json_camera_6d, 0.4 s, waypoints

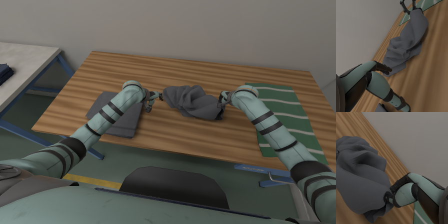R 270 -38 695, 0 54 84, 3 -84 54, 0, tips 13 36 103, 16 49 105, 3 48 104. L -66 -37 712, 0 54 84, -63 65 -42, 81, tips 13 10 103, 18 -89 104, 3 -90 105. Base. Head 8 55. Camera 1475, 0 -55 -84
{"right": {"position": [0.270, -0.038, 0.695], "rotation": [-0.999, -0.028, 0.017, 0.033, -0.840, 0.541], "gripper": 0.000, "thumb": [0.013, 0.036, 0.103], "index": [0.016, 0.049, 0.105], "middle": [0.003, 0.048, 0.104]}, "left": {"position": [-0.066, -0.037, 0.712], "rotation": [0.778, 0.526, -0.344, -0.629, 0.654, -0.420], "gripper": 0.081, "thumb": [0.013, 0.010, 0.103], "index": [0.018, -0.089, 0.104], "middle": [0.003, -0.090, 0.105]}, "base": [0.000, 0.000, 0.000], "head": [0.140, 0.962]}

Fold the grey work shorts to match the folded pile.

{"right": {"position": [0.330, -0.024, 0.674], "rotation": [-0.998, -0.052, 0.039, 0.065, -0.836, 0.545], "gripper": 0.000, "thumb": [0.017, 0.060, 0.089], "index": [0.017, 0.028, 0.095], "middle": [0.004, 0.039, 0.100]}, "left": {"position": [-0.066, -0.037, 0.712], "rotation": [0.778, 0.526, -0.344, -0.629, 0.654, -0.420], "gripper": 0.081, "thumb": [0.013, 0.010, 0.103], "index": [0.018, -0.089, 0.104], "middle": [0.003, -0.090, 0.105]}, "base": [0.000, 0.000, 0.000], "head": [0.141, 0.961]}
